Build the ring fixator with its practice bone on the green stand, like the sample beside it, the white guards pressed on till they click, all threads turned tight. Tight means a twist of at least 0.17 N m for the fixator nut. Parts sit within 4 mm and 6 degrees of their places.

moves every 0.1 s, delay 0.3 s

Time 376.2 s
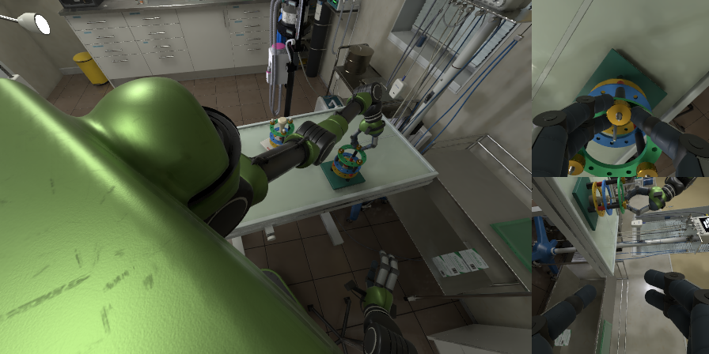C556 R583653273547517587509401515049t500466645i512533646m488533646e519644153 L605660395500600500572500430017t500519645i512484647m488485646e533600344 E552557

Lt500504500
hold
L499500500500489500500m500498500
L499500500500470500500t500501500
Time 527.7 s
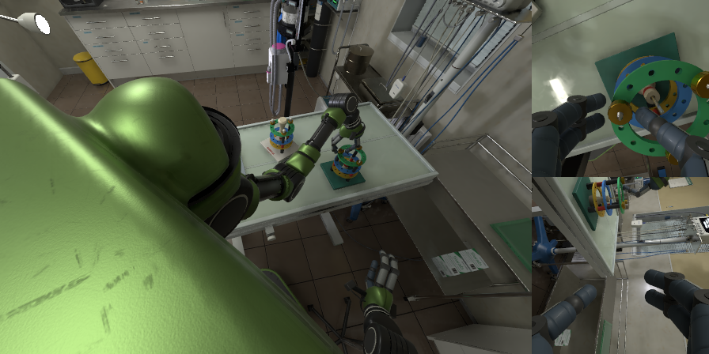C556 R584653273547517587508401515049t500466645i512533646m488533646e519644153 L584660390499600500600501492029t500524645i512478647m488478646e514632330 E552557

L500500499500488500500t500496500i500505500
L500500499500500500500t500496500i500501500m500505500
L499500499500522500500t500501500m500502500
L499500499500545500500t500498499i500504498m500502499
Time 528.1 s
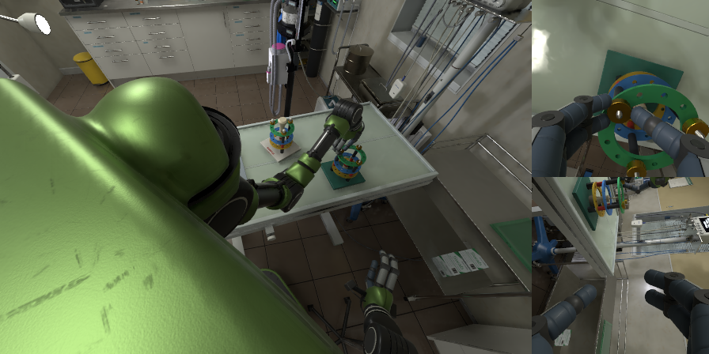C556 R584653274547517587509401515049t500466645i512533646m488533646e519644153 L584660390500600501589500545018t500518645i512483647m488484647e513637324 E552557

L499499499500561500500t500494498i500507498m500503499
L499499500500567500500t500491497i500508498m500504498
L500498500500568500500i500507498m500504498
L500498500499565500500t500494498i500505499m500503499
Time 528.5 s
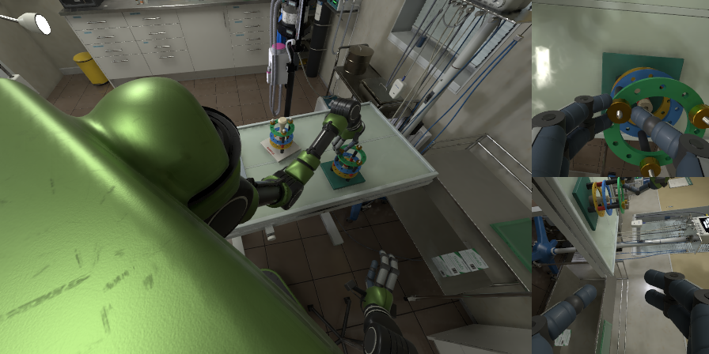C556 R584653274547517587508401515049t500466645i512533646m488533646e519644153 L584660390499600501599501515017t500519645i512484647m488486646e513636326 E552557

L500498499499549499500t500498500i500501500m500501500
L500498499499529499500t500501500i500499500m500499500
L500498499499513500500t500503500i500498500m500498500
L500498500500501500500t500504500i500497500m500497500
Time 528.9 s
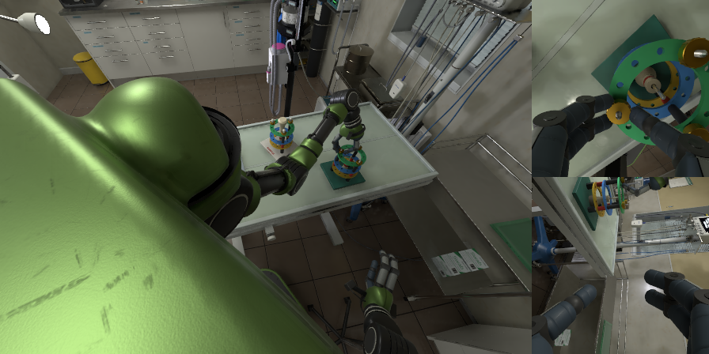C556 R584653274547517587508401515049t500466645i512533646m488533646e519644153 L584660390500600501576501435016t500517645i512484647m488485646e518626336 E552557

L499499500500478500500t500505500i500496500m500496500
L499500499500455500500t500505500i500494500m500492500
L499500499500439500500m500492500
L499499498500433500500t500496500i500506499m500504500
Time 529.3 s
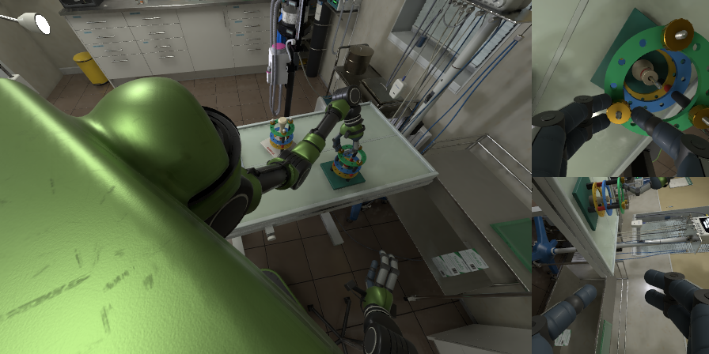C556 R583653273547517587508401515049t500466645i512533646m488533646e519644153 L584660390500600501573500432023t500521645i512481647m488482647e518625336 E552557

L499499498501432499500t500496500i500506499m500505500
L500499499501435499500t500496500m500505500
L500499499501453499500t500496500i500505500m500505500
L501498499500472499500t500496500i500504500m500505500
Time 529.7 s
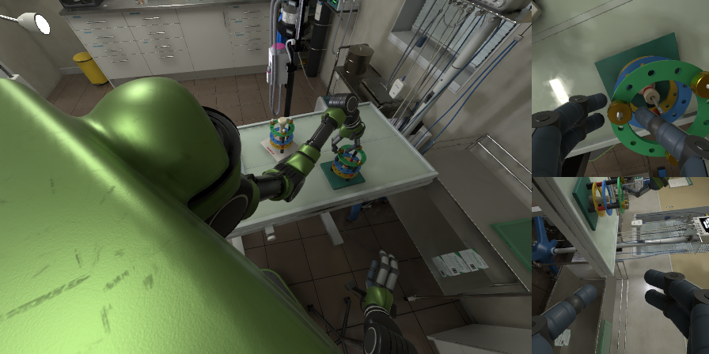C556 R583653273547517587508401515049t500466645i512533646m488533646e519644153 L584660390499600500600501492026t500522645i512480647m488478647e514632330 E552557

L500499499t500496500i500499500m500505500
L500499499500500500500t500501500i500499500m500506500
L499500499500522500500t500497499i500504499m500503499
L499499499500545501500t500494498i500508498m500505498
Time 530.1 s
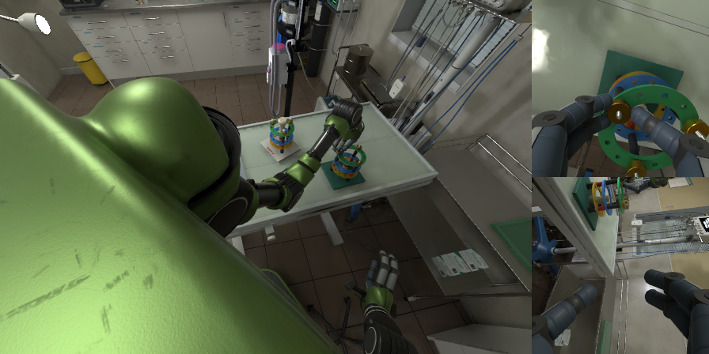C556 R584653274547517587509401515049t500466645i512533646m488533646e519644153 L584660390500600500589500545018t500518646i512483647m488484647e513637324 E552557

L500499499500561500500m500503498
L500499500500567500500t500494498
L500499500500568499500t500494498m500503499
L499498499499565499500t500495498i500505498
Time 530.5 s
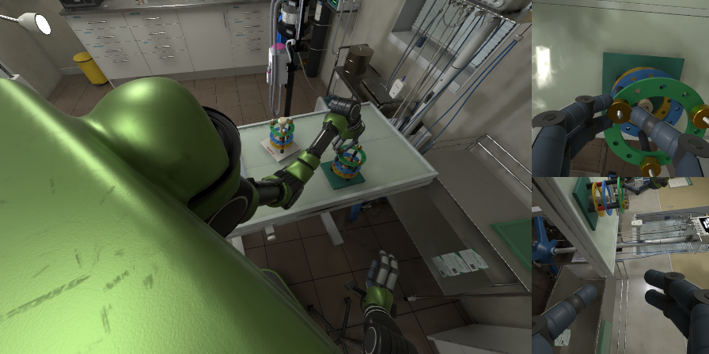C556 R584653274547517587508401515049t500466645i512533646m488533646e519644153 L584660390499600500600501505015t500518645i512485647m488486647e514634328 E552557

L500498499499548499500t500499500i500502500m500501500
L500498499499529500500t500501500i500499500m500499500
Lt500503500i500498500m500498500
L499499499500500500500t500504500i500496500m500497500
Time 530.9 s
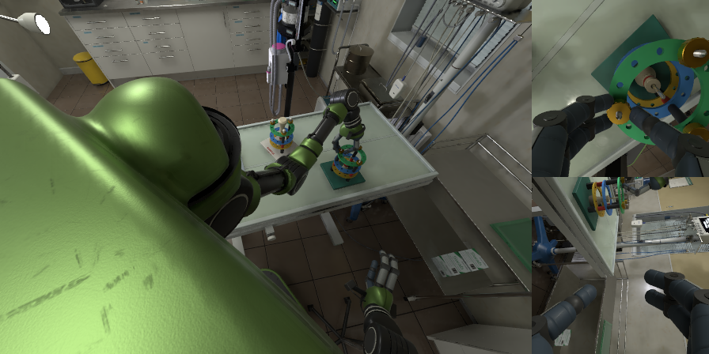C556 R584653274547517587508401515049t500466645i512533646m488533646e519644153 L584660390500600501576501434015t500517645i512484647m488485647e518626336 E552557

L499499499500478500500t500505500i500495500m500496500
L499500499500455500500t500505500i500493499m500492499
L499499499500439500500i500495500
L499499499500433499500t500495500i500506500m500505500
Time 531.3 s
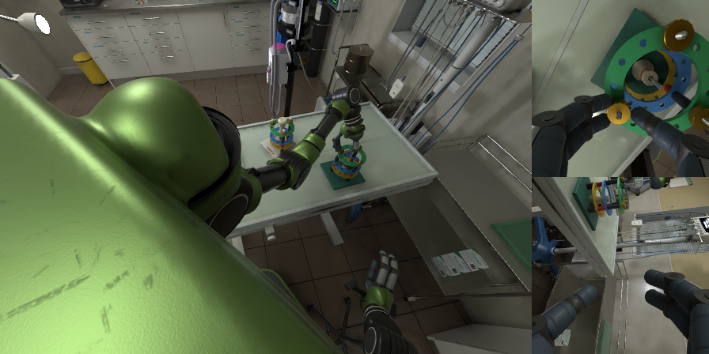C556 R583653273547517587508401515049t500466645i512533646m488533646e519644153 L584660390500600501570500429021t500520645i512482647m488483647e519624337 E552557

L500499499501432499500t500495500i500505500m500504500
L500499499501436499500i500506500
L500499499501453499500t500495500i500506500m500505500
L500499499500472499500t500500501m500505500
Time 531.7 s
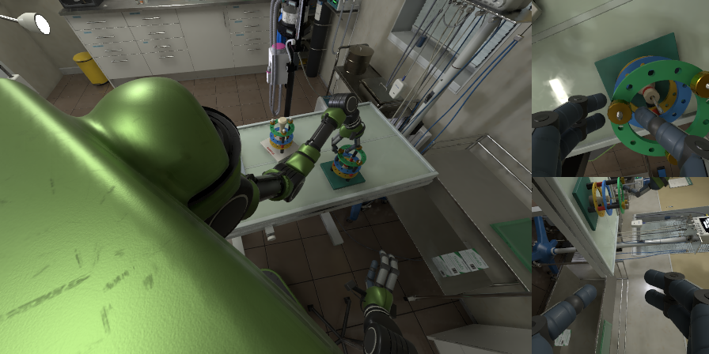C556 R583653273547517587508401515049t500466645i512533646m488533646e519644153 L584660390499600500600501502023t500521645i512481647m488481647e514634328 E552557

L500500499500488500500t500501500i500501500
L500499499500500500500t500497499i500502499m500501499
L500500498500522501500t500493497i500504498m500502498
L499499499500545501500t500490497i500506498m500504498
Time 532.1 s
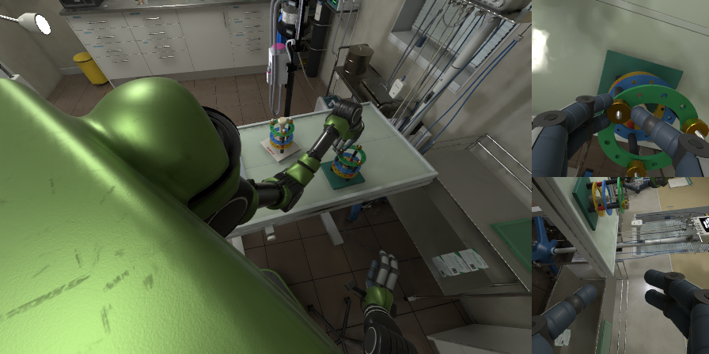C556 R584653274547517587508401515049t500466645i512533646m488533646e519644153 L584660390500600500589500545019t500520646i512484647m488484647e513637324 E552557

L499499499500561500500t500493498m500504499
L499499499500567499500
L499499499500568499500t500493498i500507498m500505499
L499498500499565500500t500495498i500506498m500504499
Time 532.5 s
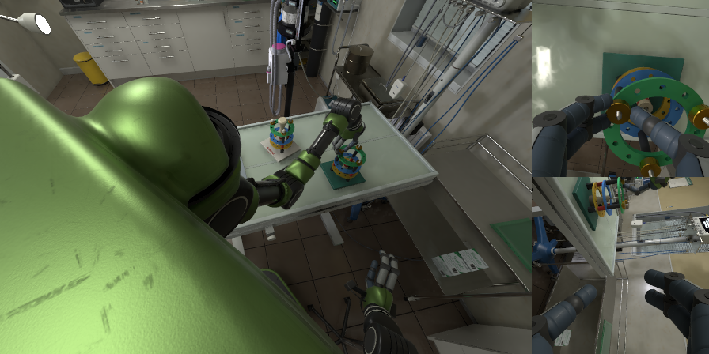C556 R584653274547517587509401515049t500466645i512533646m488533646e519644153 L584660390499600501600501505017t500518645i512484647m488484646e514634328 E552557

L500498500499548500500t500498499i500502499m500501499
L500498499499529500500t500501500i500499500m500499500
Lt500502500i500497500m500497500
L499499499500501500500t500503500i500496500m500496500
